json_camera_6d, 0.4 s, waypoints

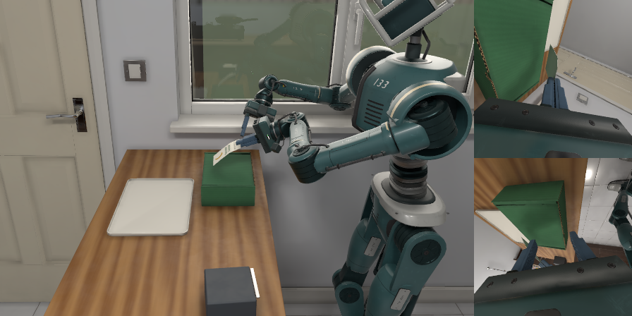R 56 -79 1627, -30 94 -15, 93 32 17, 65. L 11 -50 1509, -89 29 35, -42 -81 -40, 0. Base. Camera 765, 1 -91 -42
{"right": {"position": [0.056, -0.079, 1.627], "rotation": [-0.211, 0.087, 0.974, 0.932, 0.319, 0.173], "gripper": 0.065}, "left": {"position": [0.011, -0.050, 1.509], "rotation": [-0.168, 0.507, -0.846, -0.418, -0.814, -0.405], "gripper": 0.000}, "base": [0.000, 0.000, 0.000]}

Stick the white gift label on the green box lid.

{"right": {"position": [0.056, -0.079, 1.626], "rotation": [-0.211, 0.088, 0.974, 0.932, 0.319, 0.173], "gripper": 0.065}, "left": {"position": [0.011, -0.054, 1.519], "rotation": [-0.174, 0.505, -0.845, -0.414, -0.816, -0.403], "gripper": 0.003}, "base": [0.000, 0.000, 0.000]}
